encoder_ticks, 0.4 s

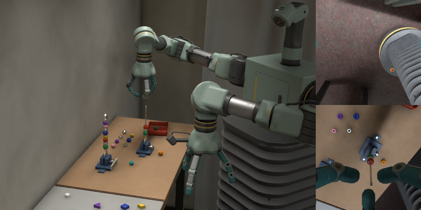R joints 98 86 -77 118 -132 137 26, 336 -461 223, 1 0 -100, -71 70 -1, 27, tips 0 -21 133, 18 11 132, -18 11 132. L joints 102 36 -92 101 -117 114 -63, 495 171 202, 0 0 -100, 0 -100 0, 142, tips 0 82 147, 71 -41 147, -71 -41 147. Torso joints 332. Base. Camera 1225 1135 844, -49 -81 -34, -86 51 2
3161,3028,1172,3386,545,3611,2341,27,0,-21,133,18,11,132,-18,11,132,3210,2461,997,3196,717,3341,1334,142,0,82,147,71,-41,147,-71,-41,147,332,0,0,2048

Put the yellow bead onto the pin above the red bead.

3090,3118,1107,3268,574,3431,2233,26,0,-21,133,18,11,132,-18,11,132,3210,2462,997,3195,717,3340,1333,142,0,82,147,71,-41,147,-71,-41,147,332,0,0,2048
